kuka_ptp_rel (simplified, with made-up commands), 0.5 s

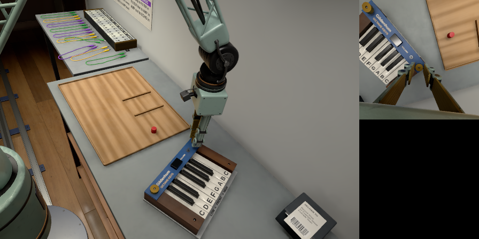R joints 23 30 116 0 34 9, 644 -263 93, 1 0 -100, 54 84 0, 33. Torso joints 25. Base. Camera 142 -604 732, 55 48 -69, 74 -66 13

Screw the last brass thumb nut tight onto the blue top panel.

PTP_REL {A1 -0.06, A2 0.06, A3 -0.12, A4 -0.33, A5 0.20, A6 -43.49}
